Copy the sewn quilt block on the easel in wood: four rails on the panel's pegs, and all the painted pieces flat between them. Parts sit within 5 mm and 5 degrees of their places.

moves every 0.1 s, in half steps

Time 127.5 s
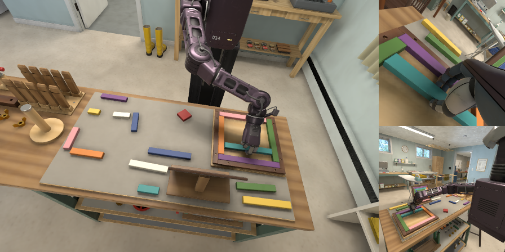C555 R576658338502600500490500401019t513524604i520555605m505555605r492536547l482535542e519601394

Rt500499500i500501500m500501500
Rt500497500i500504500m500504500
Rt500496500i500505500m500505500
hold
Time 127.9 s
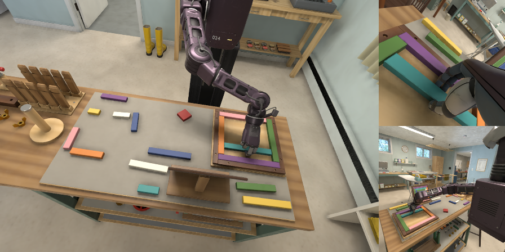C555 R576659338502600500490500401025t513521604i521558605m505558605r492536547l482535542e519601394

Rt500497500i500503500r500500501l500500501
Rm500501500r500497503l500499502
R500498502498500500500t499499500i499501500m500501500r500498505l501498505
R501496504484500503500t499499500l500499503e494516501
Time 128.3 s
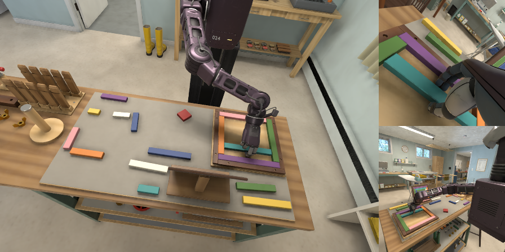C555 R576659338501600499490500401030t513518604i521561605m505561605r492533550l482534544e519601394

R501494504469500506500
R502494502460500506500r500501503l500500501e489536508
R503494493460500506500e498542511
R501496484468500504500r500501503l500500501e500540512
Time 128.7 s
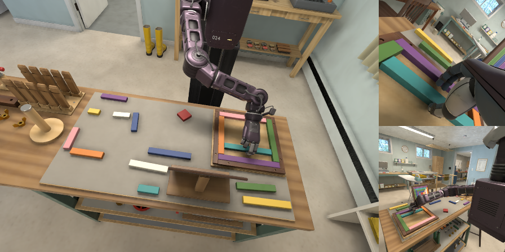C555 R576658337498597477490477403032t513517604i520561605m505561605r492534553l482533547e517607395

R499498476476500505500r500500502l500500501e506526509
R498498470486500503500l500500501
R498500470l500500501
R498498478l501500502
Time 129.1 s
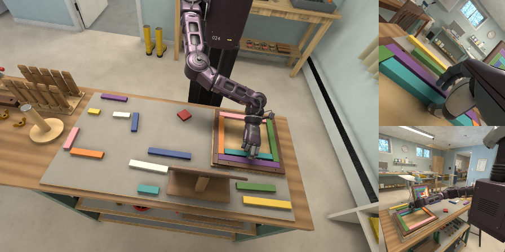C555 R576657331496594466491466406032t512517604i520561605m505561605r492534555l482533548e519610396

R498498488
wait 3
Rt500502500
hold
R498500502t500503500
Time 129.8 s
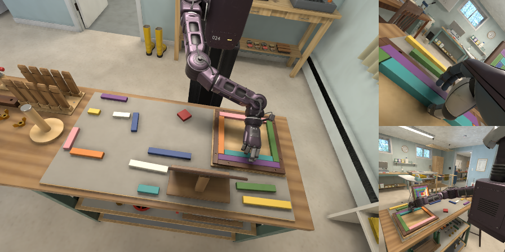C555 R575657329496594466491466406033t512516605i520561605m505561605r492534555l482533550e519610396

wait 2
Rt500503500
R500500500
hold
R501500504
R500500508
R500494510502500500500t500503499
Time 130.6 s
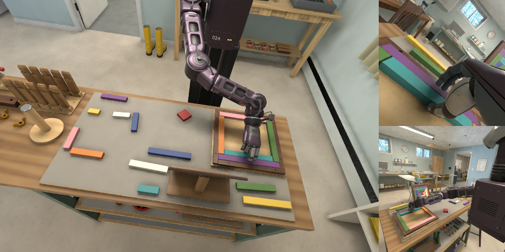C555 R575657330496594466491466406031t513518605i520561605m505561605r492534555l482533550e519610396

R502484508508500498500
R502470502520500498500t500499500
R501456496532500498500
R485458495534500497500
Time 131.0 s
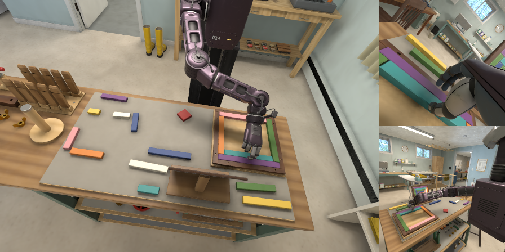C555 R575653330497597478490478403030t513519604i520561605m505561605r492534555l482533550e519606395

R455470497524500497500e459460488
R416486498512500498500e422466487
R386494500508500498500e395476494
R370500501510500498500e383490507
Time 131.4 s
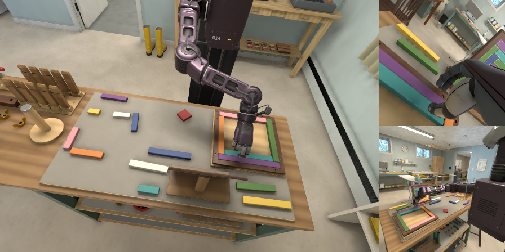C555 R561649330498599489490489401031t513518605i520561605m505561605r492534555l482533550e506600393

R364502501512500498500e383494517
R363506499512500500500e394496523
R363508499510500500500e398494531
R365508500508500500500
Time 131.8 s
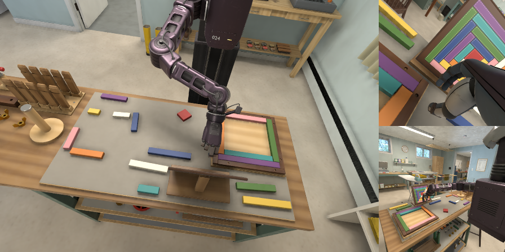C555 R534650330499600497490497401031t513518605i520561605m505561605r492534555l482533550e484599398

R367508500506500499500
R372510501
R378516500
R396516500500500502500
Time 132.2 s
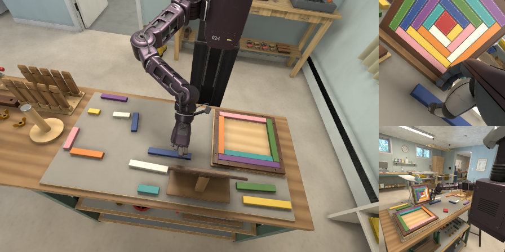C555 R508652330500600500490500401031t513518605i520561605m505561605r492534555l482533550e468599406

R423516501
R455510501
R482504502
hold
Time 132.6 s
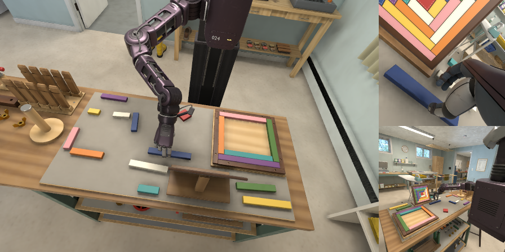C555 R497655329500600500490500401031t513518605i520561605m505561605r492534555l482533550e463600410

hold
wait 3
R504498501
hold
hold
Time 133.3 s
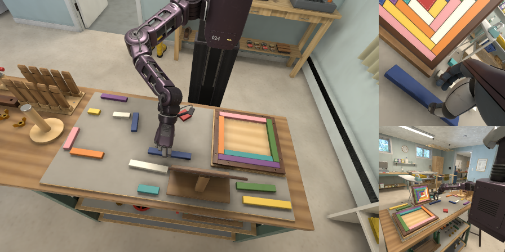C555 R497655330499600500490500401031t513518605i520561605m505561605r492534555l482533550e463600409

hold
R502510502
R504522501500502498500
R504532501
R502530502
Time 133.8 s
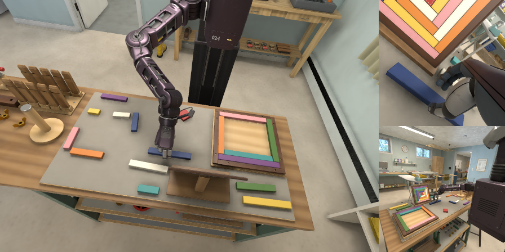C555 R497658329500600500489500401031t513518605i520561605m505561605r492534555l482533550e464602409

R500522502
R502514502
hold
R502500502
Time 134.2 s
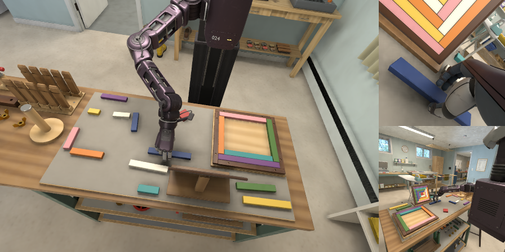C555 R497662329500600500489500401031t513518605i520561605m505561605r492534555l482533550e465604409

hold
Rt500505500i500495500m500496500
hold
Rt500505500i500495500m500496500
Rt500505500i500495500m500496500
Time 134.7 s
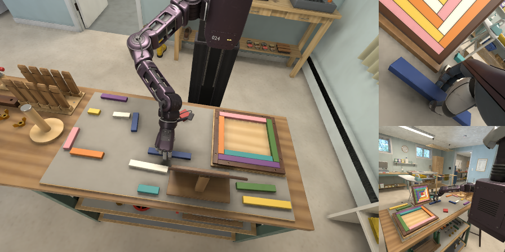C555 R497662329500600500489500401023t513522605i520557605m505558605r492534555l482533550e464604410

Rt500502500i500495500m500496500
Rt500499500i500500499m500496500
Rt500505498i500497499m500499499
Rt501514496i499495498m500497498r500500498l500500499
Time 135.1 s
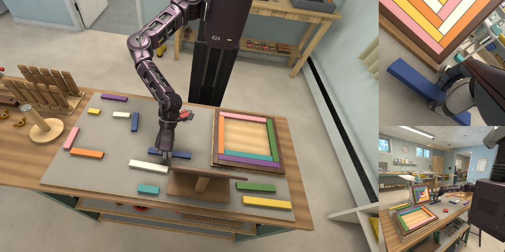C555 R497662329500600500489500401022t513521605i520555605m506555605r492534555l482533550e464604410

Rt502520494i499491498m499495498l500500498
Rm499493497r500500497
R502490502i499490497l500500498
R502476502m500492497r500500498l500500498
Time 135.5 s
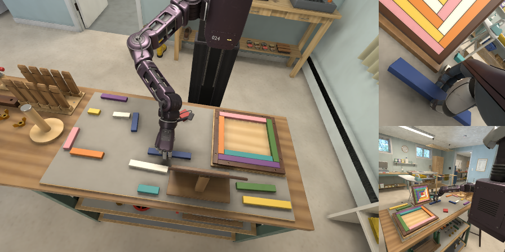C555 R497662330500600500489500401019t512524604i520555605m505556605r492534553l482533548e464604410

R502460502r500500498
R502446502r500500498l501501498
R500450502
R502470502r500500498l500501498
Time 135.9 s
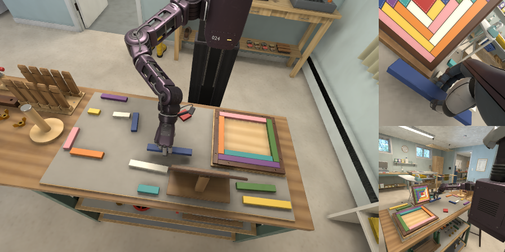C555 R497653329500600500489500401019t512524604i520555605m506556605r492534551l483534545e463600410

hold
R502498502
Rr499501498l500500498
R507498503500498500500
R530492508500486500500
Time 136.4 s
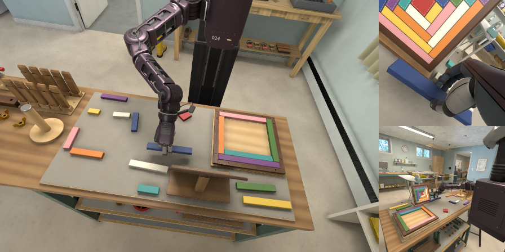C555 R497652330500600500489500401019t512524604i520555605m506556605r492535548l482534543e463600410

R560486515500472500500
R590482523500458500500e512486487
R611484527500450498500t503517495i498490497r500501499l500501500
R620488531500444498500
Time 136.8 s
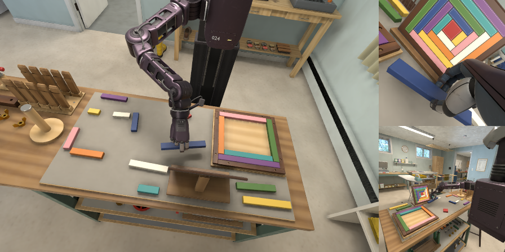C555 R513649333501600500515500401019t512524604i520555605m506556605r491535547l482535543e465598407

R622494531502444498500
R622498531502444498500
R622500531502444498500
R622500531502442498500e557500470
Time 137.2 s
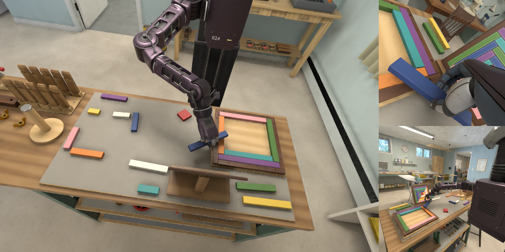C555 R537649339501600501551500414019t513524604i520555605m505555605r491536547l482535542e473599402

R624498530500442498500
R622500529500444498500
R622502531500444500500
R622504531502442500500
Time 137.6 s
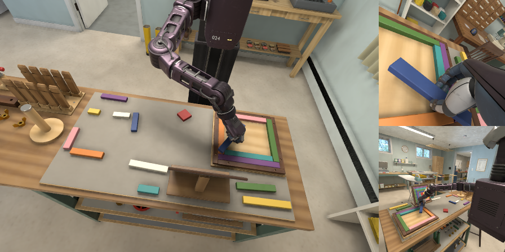C555 R561649345502600502580500440019t513524604i520555605m505555605r491536547l482535542e488600397

R624506530500442500500
R618510529500446500500
R605514528500452500500
R584514522500460498500
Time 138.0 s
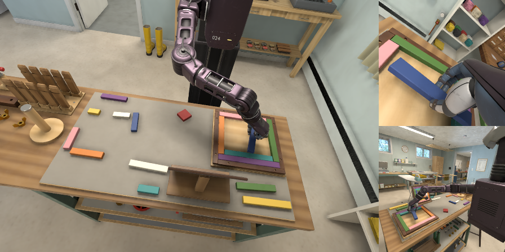C555 R584651350500600504596501473019t513524604i520555605m505555605r491536547l482535542e509603394

R560514517498472498500
R531508510498484500500
R511502504
hold
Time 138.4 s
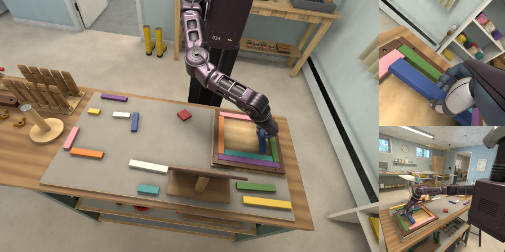C555 R592653352500600503599500486019t513524604i520555605m505555605r491536547l482535542e518605395

R500498502
hold
R498500502
R496506501500496498500
R496514501500494498500
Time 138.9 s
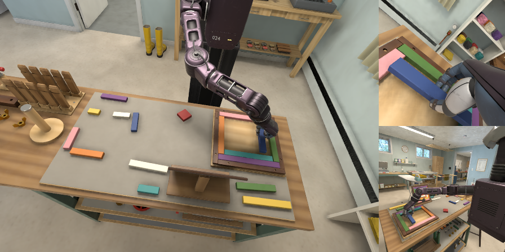C555 R591653352500600503599500487019t513524604i520555605m505555605r491536547l482535542e518605395

R500522500
R502524500t501517495m499494498
R502520502
R500512502t500509498i499495499m500497499
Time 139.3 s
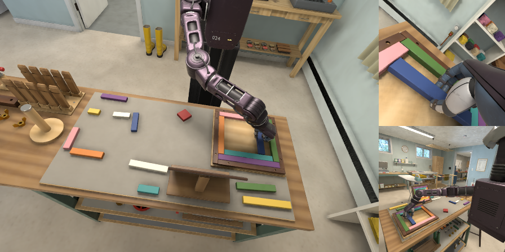C555 R591658352501600503599499489019t513524604i520555605m505555605r491536547l482535542e520608396

R500506502t501500500i501500500m501500500
Rt501498500i500502500m501502500
Rt501496500i500504500m500504500
Rt500495500i499506500m500506500r500500501l500500501
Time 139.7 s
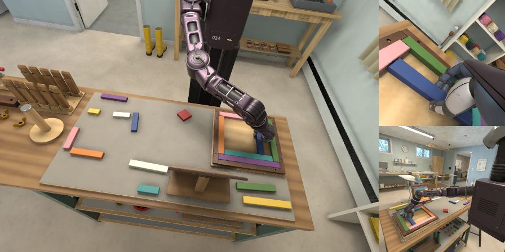C555 R591659352501600503599499489024t513521605i520557605m506558605r491536547l482535542e520608396

Rt500495500m500504500r500497503l501497503
Rt500497500i500503500m500502500r500498505l500499504
Rt500499500r500499503l501498505
R499496504498500492500r500500502e481500498
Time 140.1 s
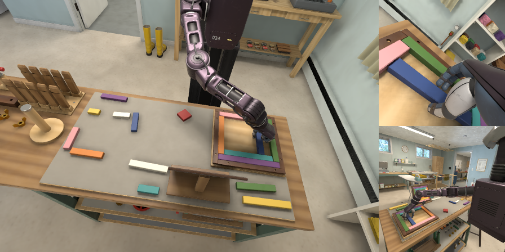C555 R591659352501600503599499489032t513517605i520562605m506561605r492534551l482534546e520608396

R497494507493500477500r500501503l501499503e453512499
R499494506491500465500
R503496505492500459500r500501503e449538512
R513496504493500463500r500500502l500500501
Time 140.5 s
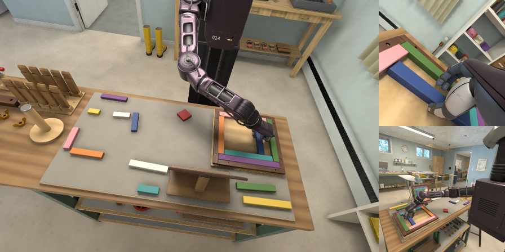C555 R592658352521598499597479490032t513517605i520562605m506561605r492534554l482533549e511612397

R525496501495502473500
R533498500496500482500
R536498499
R531500500e528490496
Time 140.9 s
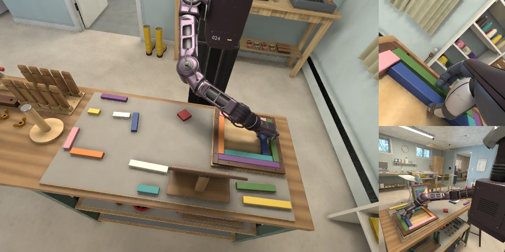C555 R597657352534594496593465490032t513517605i520562605m506561605r492534555l482533550e513617399

R518500500
R508498500
R502498502
hold
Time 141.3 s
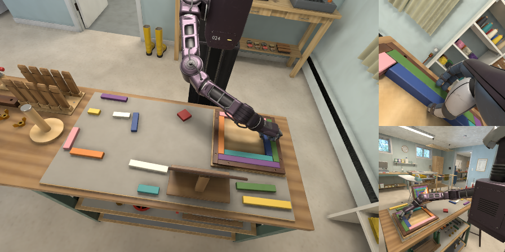C555 R600657352534594496593465490033t513516605i520562605m506561605r492534555l482533550e515615398

hold
hold
Rt499501500
R500500502
hold
Rt500502499
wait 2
R495498503
R491496504t500501500e485490495
